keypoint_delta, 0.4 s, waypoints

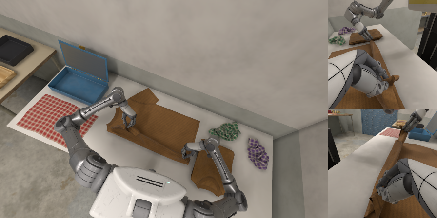R 307 1103 220, -17 88 -44, -93 0 36, 0, tips 19 54 130, 25 61 136, 6 59 135, -11 54 132. L -115 1029 409, -17 88 -45, -93 1 36, 1, tips 18 -45 133, 25 -61 135, 6 -62 135, -11 -58 132. Base. Camera 1982, 12 87 47, 99 -14 0

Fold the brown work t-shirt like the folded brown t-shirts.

R510513525496491486496491486t500507497i498488496m500494497r500500500 L518528547499491484490491487t501486494i498511496m500506498r500501500 B500500500
